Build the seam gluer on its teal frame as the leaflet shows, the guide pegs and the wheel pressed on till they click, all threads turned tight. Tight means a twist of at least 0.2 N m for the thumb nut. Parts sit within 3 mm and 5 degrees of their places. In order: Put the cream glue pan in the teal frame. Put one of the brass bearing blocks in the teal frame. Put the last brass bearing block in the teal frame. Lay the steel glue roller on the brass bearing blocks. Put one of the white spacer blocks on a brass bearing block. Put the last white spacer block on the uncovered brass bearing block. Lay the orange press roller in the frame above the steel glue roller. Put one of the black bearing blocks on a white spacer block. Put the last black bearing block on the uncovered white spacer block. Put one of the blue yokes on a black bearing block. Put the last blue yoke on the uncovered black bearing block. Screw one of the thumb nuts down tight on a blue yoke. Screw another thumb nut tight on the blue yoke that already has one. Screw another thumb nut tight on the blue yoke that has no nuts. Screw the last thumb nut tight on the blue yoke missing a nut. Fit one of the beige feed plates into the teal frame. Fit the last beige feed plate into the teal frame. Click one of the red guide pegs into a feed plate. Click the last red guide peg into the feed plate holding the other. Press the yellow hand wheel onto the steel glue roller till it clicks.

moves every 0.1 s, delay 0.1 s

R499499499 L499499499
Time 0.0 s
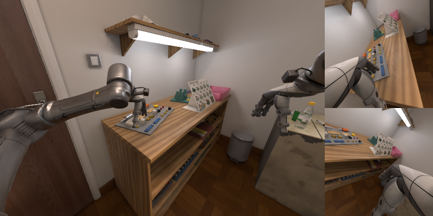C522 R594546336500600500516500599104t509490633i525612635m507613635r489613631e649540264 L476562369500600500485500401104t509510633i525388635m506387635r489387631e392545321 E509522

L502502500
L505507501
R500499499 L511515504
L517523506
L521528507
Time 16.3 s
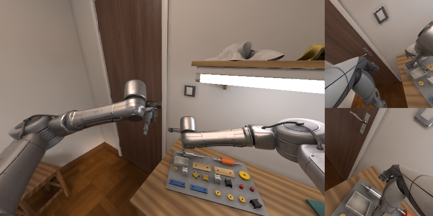C524 R529619392500600499521500598104t509490633i525612635m506613635r489613631e597550318 L480576372500600500490500400104t509510633i525388635m506387635r489387631e396553321 E506523

E376544
E363549
E365548
E383542
E414531
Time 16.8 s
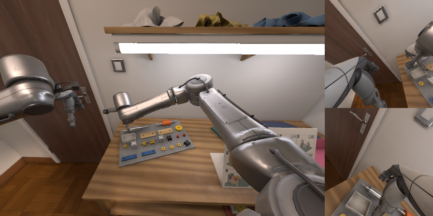C537 R425614376501600500459500591104t509490633i525612635m506613635r489613631e524544357 L397570331500600500552500414104t509510633i525388635m506387635r489387631e360548240 E469536

hold
hold
hold
hold
hold
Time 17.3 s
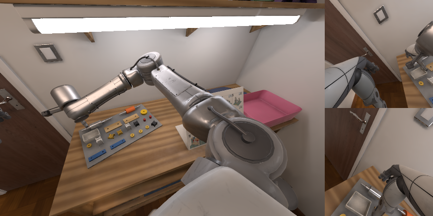C541 R393612355501600500439500579104t509490633i525612635m506613635r489613631e494543359 L376568305500600500570500428104t509510633i525388635m506387635r489387631e361546208 E456541

hold
hold
L501492500
L501484500
L502473499
L502467499
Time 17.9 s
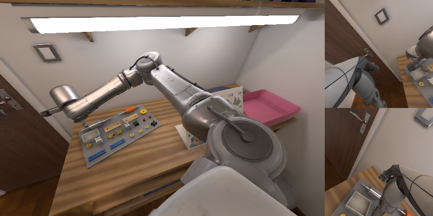C541 R393612355501600500439500579104t509490633i525612635m506613635r489613631e494543359 L376565305500600500570500429104t509510633i525388635m506387635r489387631e361544208 E456541

L502470500
L502478500
L501488500
hold
L501499499
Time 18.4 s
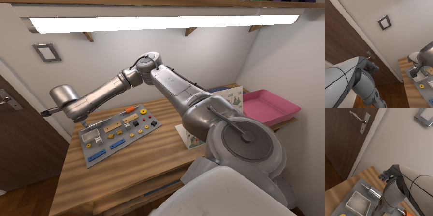C541 R393612355501600500439500579104t509490633i525612635m506613635r489613631e493543359 L376553305500600500570500428104t509510633i525388635m506387635r489387631e362538210 E456541

hold
hold
hold
L502499500
hold
L502499500
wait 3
R501500500 L502496500
Re497500499 L502492500e500493501
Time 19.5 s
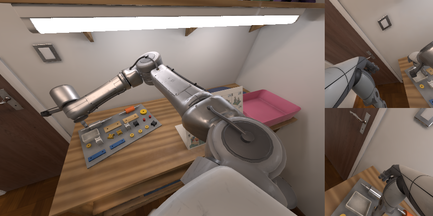C541 R393612355501600500439500579104t509490633i525612635m506613635r489613631e494543359 L376553305500600500570500428104t509510633i525388635m506387635r489387631e362537210 E456541

Re497497499 L502487499e500487501
Re497495499 L501483499e500484501
Re497496498 L501483499e500485501
Re497496498 L501484500e500486502
R502499500 L502486500e500489502
